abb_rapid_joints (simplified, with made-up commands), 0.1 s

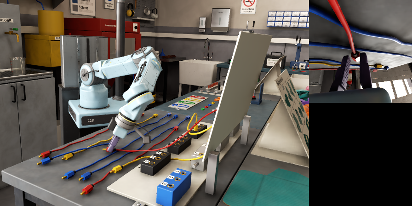R joints -25 72 -61 69 11 79 64, 675 -93 20, -16 -42 -90, 93 -36 0, 21. Torso joints 521. Camera 1506 -349 393, -87 43 -24, 43 90 4
MoveAbsJ [-25.2,72.0,-60.8,69.3,11.0,79.0,64.2], v10, fine, tool0;
g_MoveTo 21.4;
Set_torso [521.1];

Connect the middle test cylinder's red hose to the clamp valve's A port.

MoveAbsJ [-25.3,72.4,-60.6,69.4,11.4,78.6,64.5], v30, fine, tool0;
